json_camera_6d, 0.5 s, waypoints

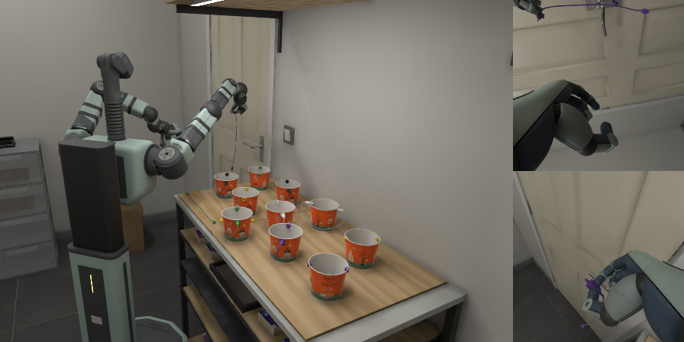R -117 -296 1948, -55 60 58, 65 -13 75, 2, tips 14 28 90, 15 47 92, 5 38 53, -9 35 47. L -426 -171 1926, -27 37 89, -83 38 -41, 14, tips 14 -21 90, 14 -58 92, 5 -37 62, -8 -34 55. Base. Camera 677, 2 -95 -32
{"right": {"position": [-0.117, -0.296, 1.948], "rotation": [-0.527, -0.786, 0.323, 0.650, -0.127, 0.749], "gripper": 0.002, "thumb": [0.014, 0.028, 0.090], "index": [0.015, 0.047, 0.092], "middle": [0.005, 0.038, 0.053], "ring": [-0.009, 0.035, 0.047]}, "left": {"position": [-0.426, -0.171, 1.926], "rotation": [0.487, 0.848, -0.208, -0.830, 0.377, -0.411], "gripper": 0.014, "thumb": [0.014, -0.021, 0.090], "index": [0.014, -0.058, 0.092], "middle": [0.005, -0.037, 0.062], "ring": [-0.008, -0.034, 0.055]}, "base": [0.000, 0.000, 0.000]}

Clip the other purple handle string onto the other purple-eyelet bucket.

{"right": {"position": [-0.252, -0.362, 1.958], "rotation": [-0.308, -0.951, 0.020, 0.619, -0.184, 0.764], "gripper": 0.000, "thumb": [0.015, 0.038, 0.085], "index": [0.018, 0.036, 0.085], "middle": [0.005, 0.038, 0.053], "ring": [-0.009, 0.035, 0.047]}, "left": {"position": [-0.356, -0.175, 1.936], "rotation": [0.163, 0.986, 0.023, -0.955, 0.164, -0.245], "gripper": 0.014, "thumb": [0.014, -0.021, 0.090], "index": [0.014, -0.058, 0.092], "middle": [0.005, -0.037, 0.062], "ring": [-0.008, -0.034, 0.055]}, "base": [0.000, 0.000, 0.000]}
